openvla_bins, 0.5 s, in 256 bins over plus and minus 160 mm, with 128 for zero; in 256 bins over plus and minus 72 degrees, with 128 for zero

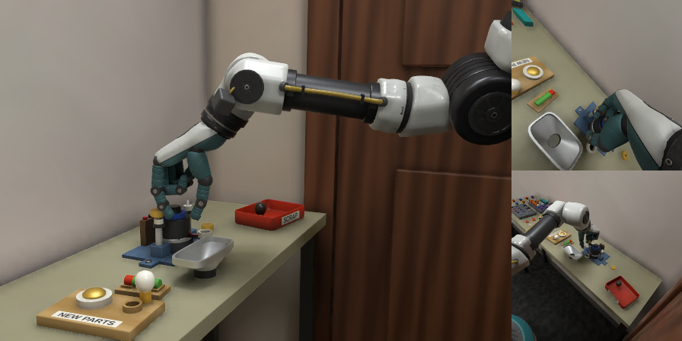R -113 61 783, 0 98 18, -99 -3 15, 15, tips 15 24 124, 16 65 124, 6 43 72, -10 40 64, -21 39 58. Base. Camera 284, 0 -98 -18

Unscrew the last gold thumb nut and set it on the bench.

109 127 136 128 128 128 46 128 128 128 127 130 128 128 128 128 128 128 128 128 128 128 128 128 128
